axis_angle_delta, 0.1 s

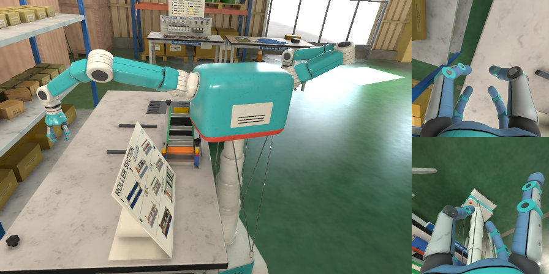R 279 -422 1066, 0 1 -100, -99 12 0, 32, tips 0 -23 123, 92 0 112, 0 23 123, -94 0 111. L 169 799 956, 0 0 -100, 78 -62 0, 45, tips 0 29 123, 30 0 123, 0 -29 123, -29 0 123. Base. Camera -1014 544 1586, 81 -31 -49, -32 -94 6

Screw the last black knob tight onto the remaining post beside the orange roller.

right position: -0.5 0.0 0.1; rotation: -0.04 -1.00 0.00 0.3; gripper: 3.2; thumb: 0.0 0.0 0.0; index: 0.4 0.0 -0.4; middle: 0.0 0.1 0.0; ring: -0.3 0.0 -0.3
left position: -0.5 0.0 0.1; rotation: -0.02 -0.94 0.34 0.3; gripper: 4.5; index: 0.0 0.0 0.0; middle: 0.0 0.0 0.0; ring: 0.0 0.0 0.0
base: -2.5 0.0 0.2
